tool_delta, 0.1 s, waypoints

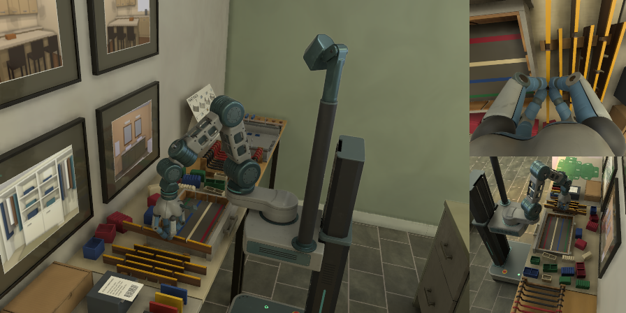R -184 872 1203, -1 100 0, -91 -1 -42, 7, tips 0 -12 156, 13 0 156, 0 13 156, -13 0 156. Base. Camera 1749, 3 41 91, 100 -7 0

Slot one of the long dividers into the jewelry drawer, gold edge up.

R486483490501500534493t500524485i465500473m500465473r534500474 B500500500
